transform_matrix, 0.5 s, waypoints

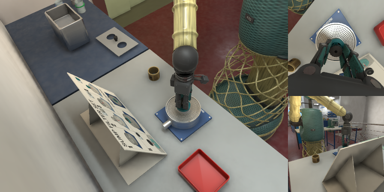R 690 266 123, 0 0 -100, 66 75 0, 35. Camera 958 750 875, -14 -60 -79, -93 36 -11
matrix: -0.752 0.660 0.000 0.690 0.660 0.752 0.001 0.266 0.001 0.001 -1.000 0.123; gripper: 0.035

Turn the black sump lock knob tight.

matrix: -0.928 -0.372 0.001 0.690 -0.372 0.928 0.006 0.266 -0.003 0.005 -1.000 0.121; gripper: 0.050
